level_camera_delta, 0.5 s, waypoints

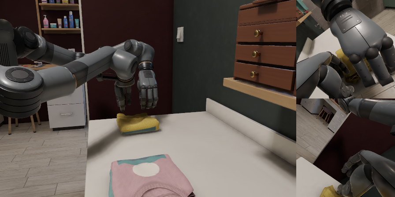R -107 251 912, 2 99 14, -17 -13 98, 31, tips 17 23 123, 26 71 125, 6 71 125, -15 71 121. L -20 250 929, -7 99 7, -27 -8 96, 31, tips 17 -23 123, 26 -71 125, 6 -70 124, -15 -71 121. Base. Camera 310, 0 24 97, 100 1 0

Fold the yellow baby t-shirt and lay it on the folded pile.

R499453501494500498499t500499500i500501500m500500500r500500500 L500453501492499498499t500500500i500500500m500500500r500499500
